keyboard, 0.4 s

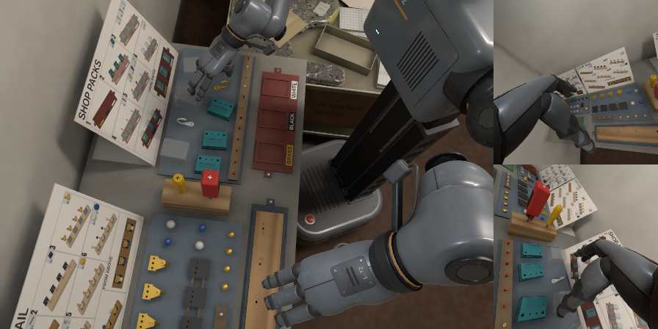R -43 899 582, -14 99 -1, -74 -11 -66, 96, tips 17 -13 122, 29 106 123, 6 107 125, -13 41 67. L 120 540 43, 0 100 0, 94 0 34, 96, tips 17 13 122, 29 -106 123, 6 -107 125, -18 -107 121. Base. Camera 1097, 5 93 36, 100 -6 0

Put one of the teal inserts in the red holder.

R> d21 f20 w13 e6 l7
